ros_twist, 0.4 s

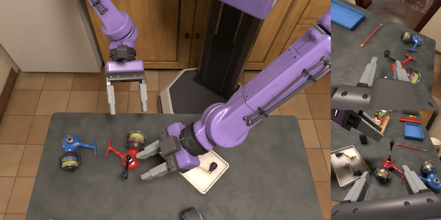R 562 18 112, 63 60 -49, 76 -61 23, 72. L 654 153 121, 62 -49 -61, -61 -79 2, 40. Camera 778 302 713, -39 -30 -87, -60 80 0

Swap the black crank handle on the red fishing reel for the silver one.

right_twist: {linear: {x: -0.005, y: 0.037, z: -0.089}, angular: {x: 0.39, y: 0.09, z: -0.59}}
right_gripper: {position: 0.072}
left_twist: {linear: {x: 0.020, y: -0.022, z: -0.031}, angular: {x: -0.02, y: -0.10, z: -0.07}}
left_gripper: {position: 0.040}
